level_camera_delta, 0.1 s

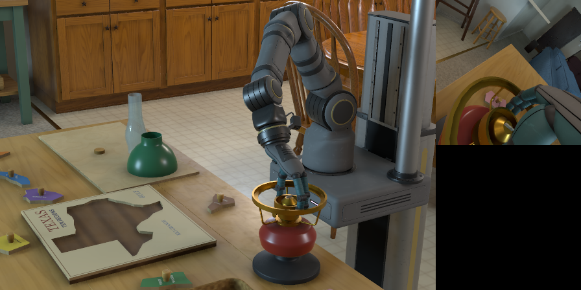R 145 573 1263, -2 100 1, 44 2 -90, 64, tips 13 1 105, 17 78 105, 4 78 105. Base. Camera 720, 0 34 94, 100 -1 0

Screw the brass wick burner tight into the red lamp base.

R499499500500432497501t500500500i500501500m500500500 B500500500
